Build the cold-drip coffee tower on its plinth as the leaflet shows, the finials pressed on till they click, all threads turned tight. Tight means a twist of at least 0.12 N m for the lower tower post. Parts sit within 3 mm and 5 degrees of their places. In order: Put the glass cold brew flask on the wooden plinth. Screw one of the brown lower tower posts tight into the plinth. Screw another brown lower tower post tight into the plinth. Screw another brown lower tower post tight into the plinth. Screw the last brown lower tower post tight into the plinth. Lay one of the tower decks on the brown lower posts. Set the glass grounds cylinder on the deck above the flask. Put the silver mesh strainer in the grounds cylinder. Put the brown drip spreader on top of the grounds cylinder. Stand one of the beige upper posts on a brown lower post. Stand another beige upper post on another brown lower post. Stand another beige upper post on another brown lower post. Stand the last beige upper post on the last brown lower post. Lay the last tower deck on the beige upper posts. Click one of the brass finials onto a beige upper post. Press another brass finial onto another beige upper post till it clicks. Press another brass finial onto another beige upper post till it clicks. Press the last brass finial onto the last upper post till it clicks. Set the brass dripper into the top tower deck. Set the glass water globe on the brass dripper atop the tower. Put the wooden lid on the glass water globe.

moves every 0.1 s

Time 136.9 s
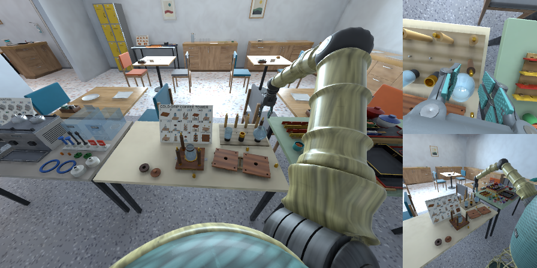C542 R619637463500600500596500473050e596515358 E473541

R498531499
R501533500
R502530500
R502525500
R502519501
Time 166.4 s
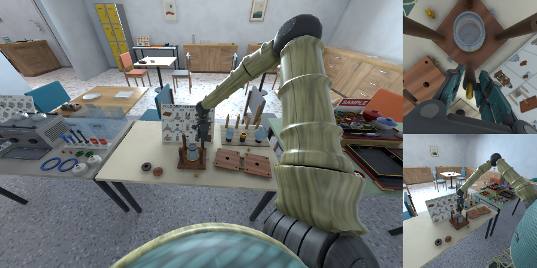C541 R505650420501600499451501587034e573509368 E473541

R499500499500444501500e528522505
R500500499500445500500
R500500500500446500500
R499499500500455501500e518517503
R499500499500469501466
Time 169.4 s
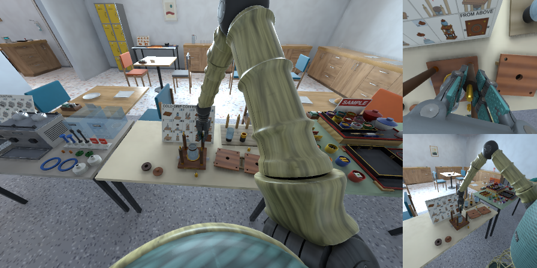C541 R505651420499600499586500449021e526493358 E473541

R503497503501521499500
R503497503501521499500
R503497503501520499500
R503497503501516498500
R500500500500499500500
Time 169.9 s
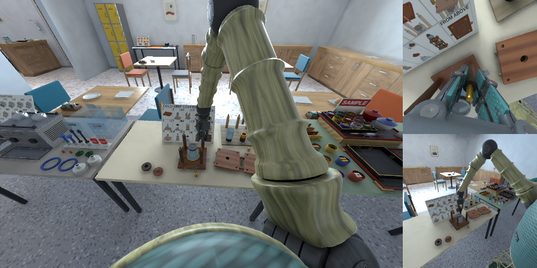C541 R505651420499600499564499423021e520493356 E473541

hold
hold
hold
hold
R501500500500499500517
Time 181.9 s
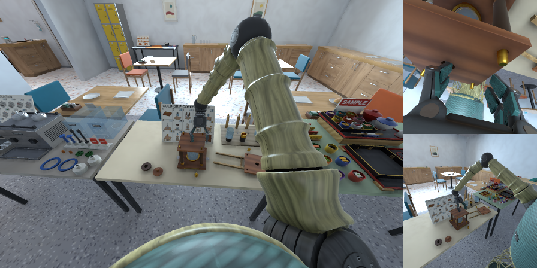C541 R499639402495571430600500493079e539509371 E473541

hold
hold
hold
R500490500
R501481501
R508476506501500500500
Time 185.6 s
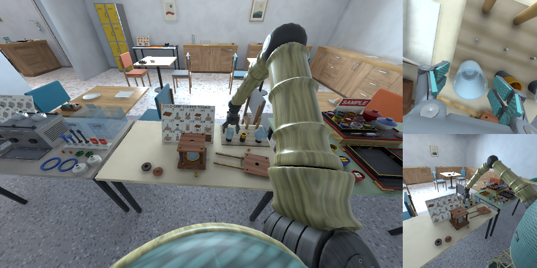C541 R559661450500600500600500493090e566512372 E473541

hold
hold
hold
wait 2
R499499500
R499493500
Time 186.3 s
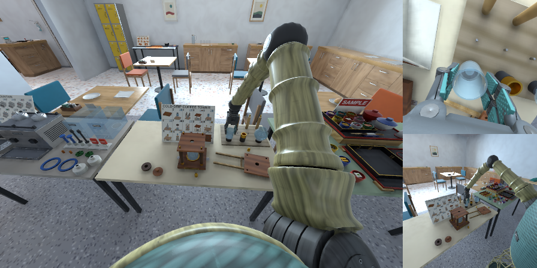C541 R559661450500600501600500493057e566512372 E473541

R499486500
R500477499
R500473499
R499475500
R499483499
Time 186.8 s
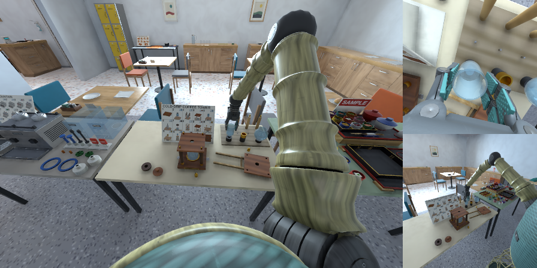C541 R559650450500600501600500493057e566505368 E473541

R499491500
R500497500
hold
hold
R497491498
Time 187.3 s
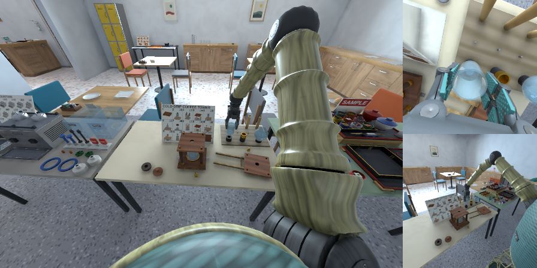C541 R559648450500600501600500493057e566504367 E473541

R493481495
R482470488
R472463481e489471480
R464461477e484468477
R459462474
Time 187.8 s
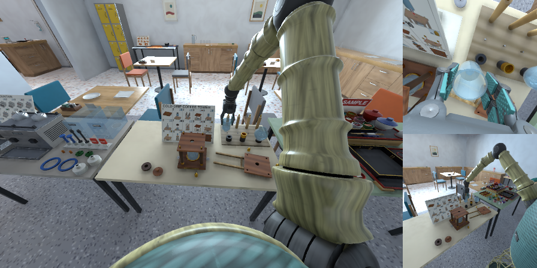C541 R546631442500600501600500493057e561491358 E473541

R457465472
R455466471
R454468471499501501500
R453470470
R453473470
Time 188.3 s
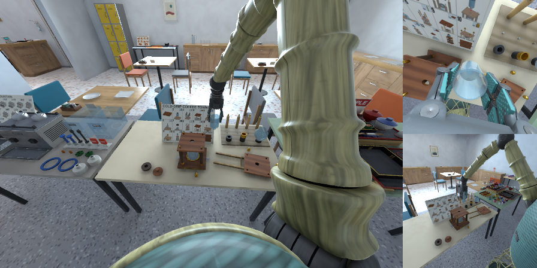C541 R522615426500600501600500492057e547475344 E473541

R452475469
R450478468
R451481468
R453489469e476489480
R456498472e477494486
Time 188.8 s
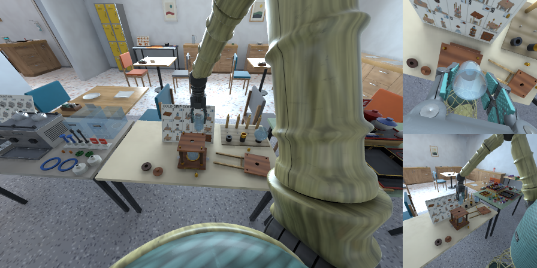C541 R496606410500600501600500492057e532466330 E473541

R466511479e479501496
R476520485
R487522491
R495518497
R499509499
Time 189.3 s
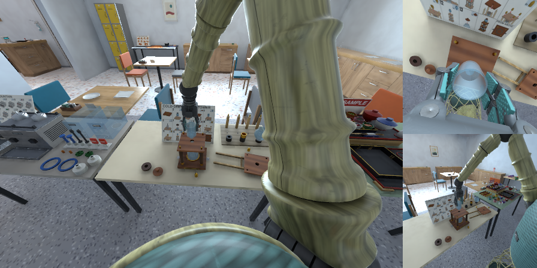C541 R487615405500600500600500492057e523468331 E473541

hold
hold
hold
R500502500
R500504500
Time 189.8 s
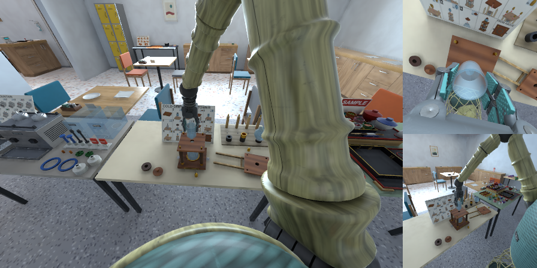C541 R487616405500600500600500492057e523469332 E473541

R500505500
R500505499
R500505499
R500505499
R500505500
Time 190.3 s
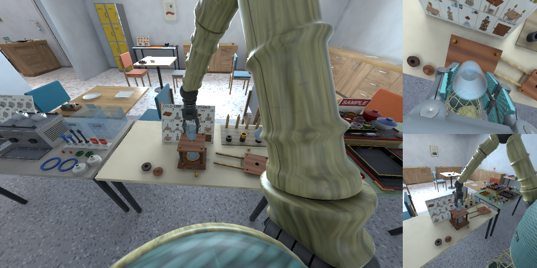C541 R487619404500600500600500492057e522470333 E473541

R500505500
R500505499
R500505499
R500505500
R500504500
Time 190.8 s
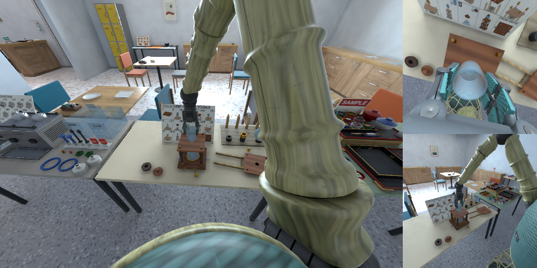C541 R487622404500600500600500492057e521472335 E473541

R500504500
R500505499
R500505499
R499505499
R499505500
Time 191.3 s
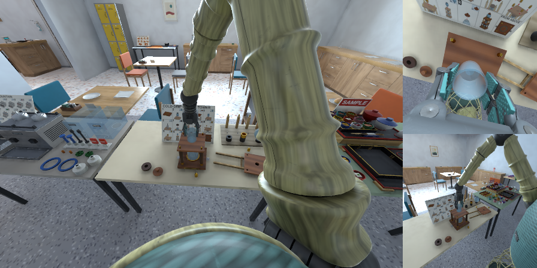C541 R487625404500600500600500492057e520473337 E473541

R500505500
R500505500
R500505499
R500505499
R500504500
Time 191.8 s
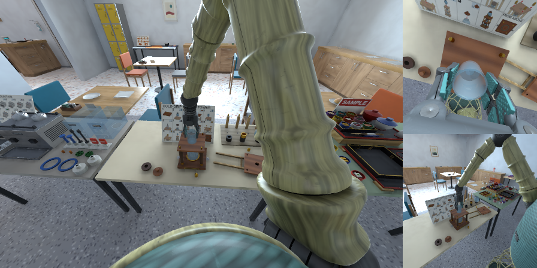C541 R487628404500600500600500492057e519475339 E473541

R500504500
R500499500
hold
hold
hold
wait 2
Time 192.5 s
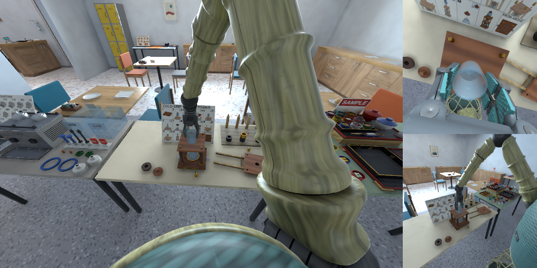C541 R487628404500600500600500492057e519475339 E473541

R500500499500500500518
hold
hold
hold
hold
hold
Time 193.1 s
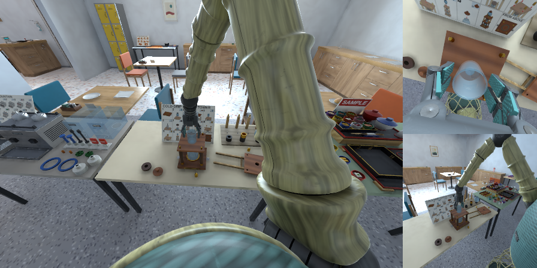C541 R487628404500600500600501492075e519475339 E473541

R500489500
R500478501
R501468504
R504465510499501500500
R509462526497506500500
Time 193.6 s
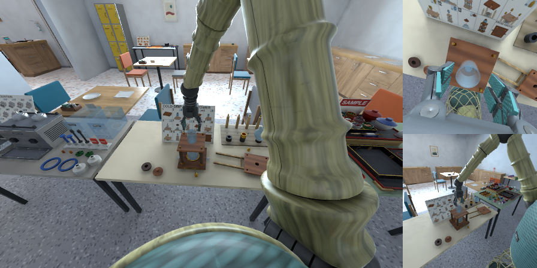C541 R488616407499600500600501492075e523470334 E473541

R515462541494513501465
R518464550492518502500
R520469554492519502500
R520472556492520502500
R520476557492520503500
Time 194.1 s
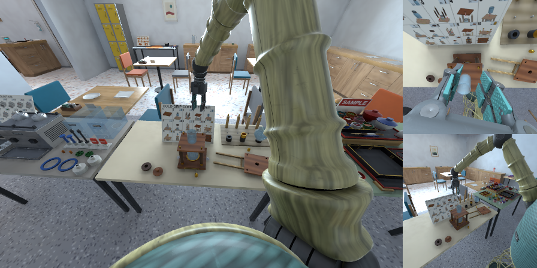C541 R498597432494599488592500462040e531475343 E473541

R521481559492520504500
R522485561493520505500
R522491562493520505500
R522497562494520505500
R522508562494520506500
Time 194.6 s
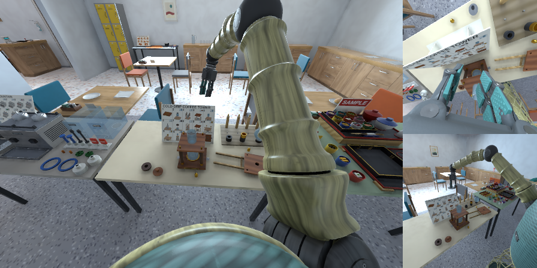C541 R511590467478595478570500429040e538497363 E473541

R520518559495520507500e523570544
R518529551496519507500e524571539
R516535544497518507500e520571532
R512544537497518508500
R509553532497519508500
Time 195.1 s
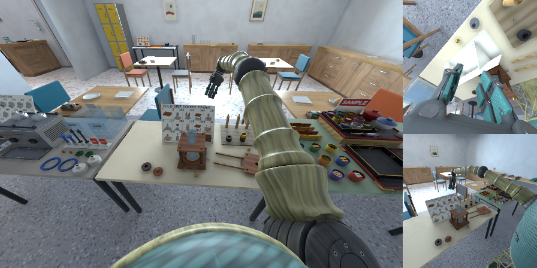C541 R520607492459589480543500410040e548536383 E473541

R508561526498520508500
R506565520498520509500
R505566514499521510500
R503566511500521509500
R502561507500519508500
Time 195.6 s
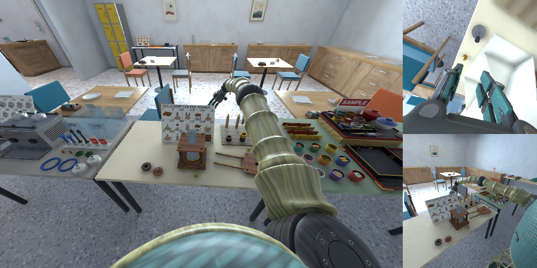C541 R523641501442581495508500400040e555562387 E473541

R501556504500516507500
R500546502501512506500
R500534501501508503500
R499520499501504501500
R499508499
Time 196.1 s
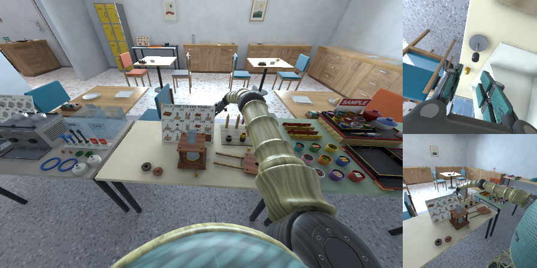C541 R523660502436577505493500400040e559570387 E473541

hold
hold
R500501499
R500507499
R500512499499501501500
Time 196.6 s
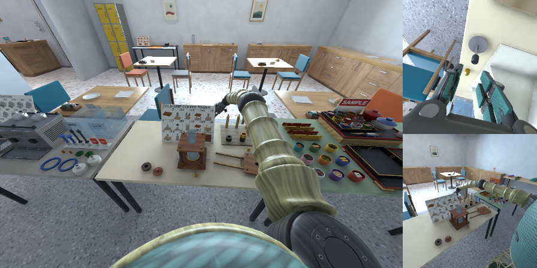C541 R523662502436577505492500400040e559571388 E473541

R499514499
R499512500
R499507499
hold
hold
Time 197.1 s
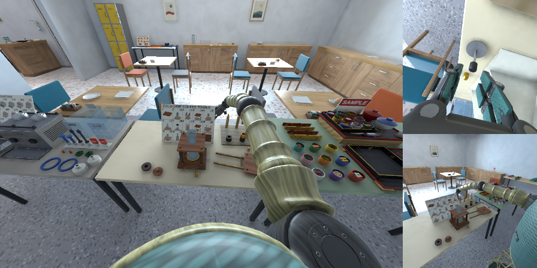C541 R523666502435576505492499400040e559576387 E473541

hold
hold
R500498500
hold
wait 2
R500500499501500500460
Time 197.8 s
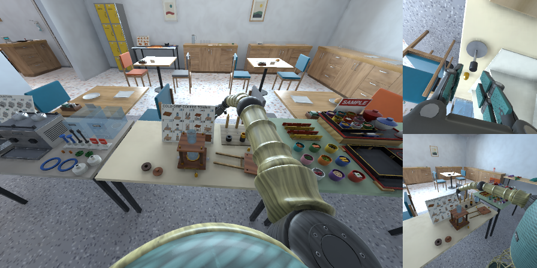C541 R523666502436576505492500400040e559576387 E473541

hold
R500498499500500500500
R499499499
hold
hold
R500498500
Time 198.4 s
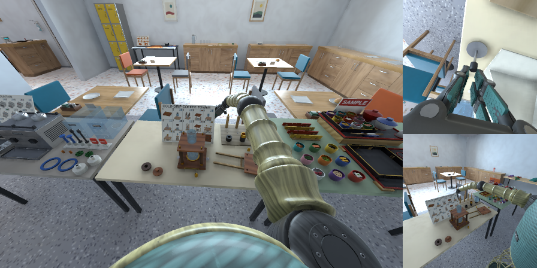C541 R523666502435576505492500400015e559576387 E473541

R500493500
R499486499
R499477499
R500472499
R500475500
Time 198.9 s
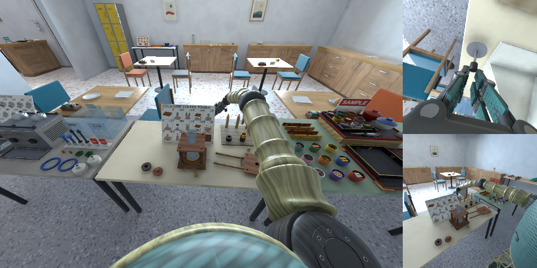C541 R523659502435576506492500400015e560568387 E473541

R499483500
R499493499
hold
R500499499
hold
hold
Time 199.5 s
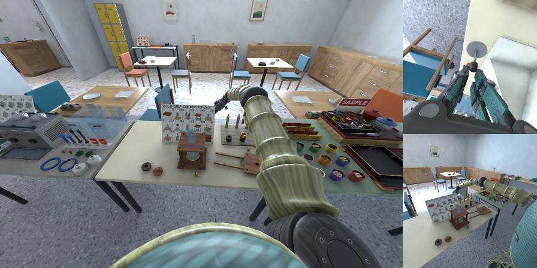C541 R523653502435576505492500400015e560564387 E473541

hold
R499488500
R499475499
R499459498
R499449496
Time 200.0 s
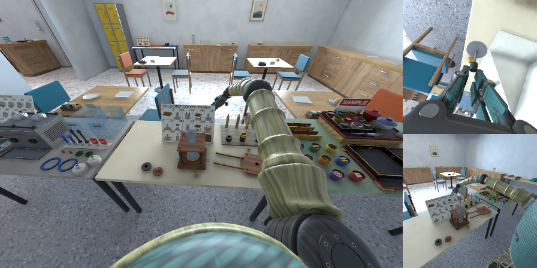C541 R523644501435576506492500400015e561556386 E473541

R498440495
R497437493
R496436490
R495436487
R493438482
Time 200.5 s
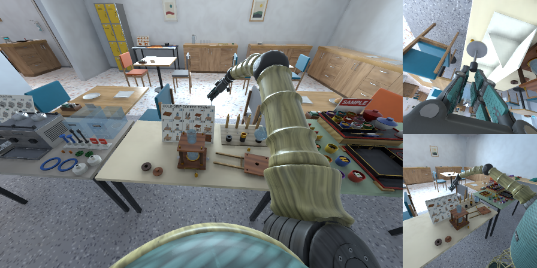C541 R521609496435576506491500400015e564530380 E473541

R491440477
R489443470
R487448463
R484457455
R482467448
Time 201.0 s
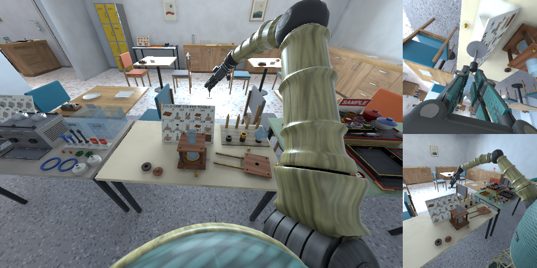C541 R514582477435576506491501400015e569501364 E473541

R480479443
R479489440
R479499439
R479506440
R479514441
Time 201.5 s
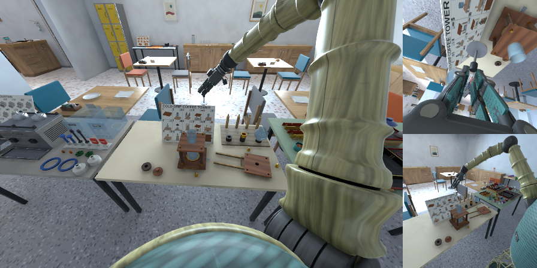C541 R503580446436576506491501400015e573479345 E473541

R480519442
R481524443
R481527446
R484530454
R487530463
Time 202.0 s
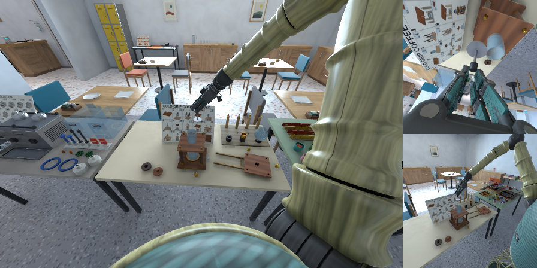C541 R494593421436576506492500400015e577473337 E473541

R492526476
R496519488
R498510495
hold
hold
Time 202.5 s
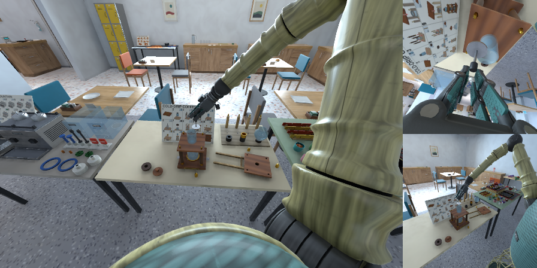C541 R492602414436576505492500400015e580476339 E473541

R500499500
R499500499
R496500495
R493501490
R489501484
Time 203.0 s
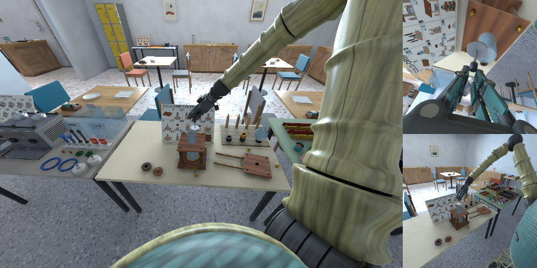C541 R490602412436576505492500400015e579475338 E473541

R486502480
R487502482
R491501488
R496500494
hold
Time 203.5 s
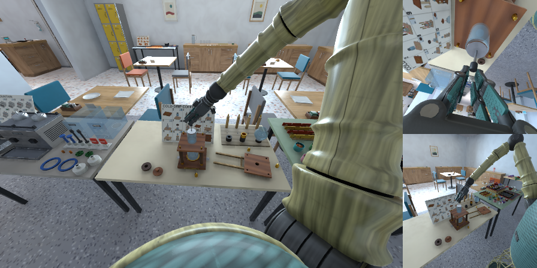C541 R485603404436576505492500400015e578474337 E473541

hold
hold
R499501500
R499503500
R499505500
R500506499
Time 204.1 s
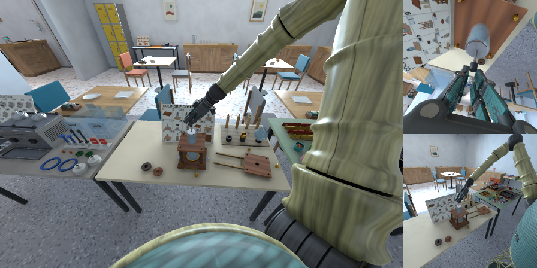C541 R485604405436576505492500400015e578475338 E473541

R500506499
R500505499
R500505499
R499505500
R499505500
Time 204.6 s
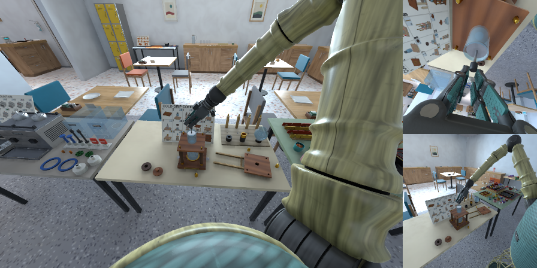C541 R485607404436576505492500400015e579477340 E473541

R500505500
R500505499
R500505499
R500506499
R500506500
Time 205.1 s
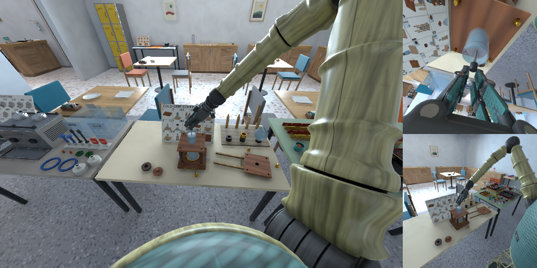C541 R485611404436576505492500400015e580479342 E473541

R500505500
R500505500
R499505499
R499505499
R500505500
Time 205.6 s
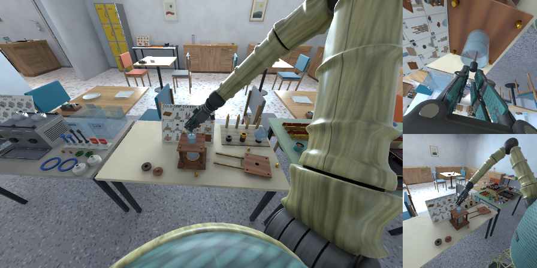C541 R485613404436576505492500400015e580481344 E473541

R500506500
R500506500
R500505499
R500504499
R499505499
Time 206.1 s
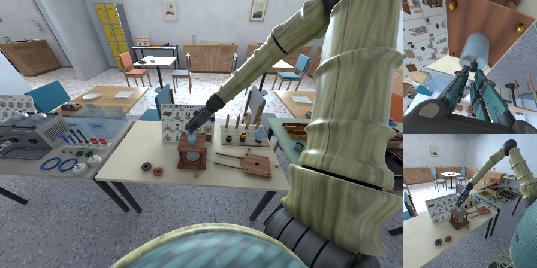C541 R485617404435576505492500400015e581483347 E473541

R499505500
R500505500
R500505499
R500506499
R499506500
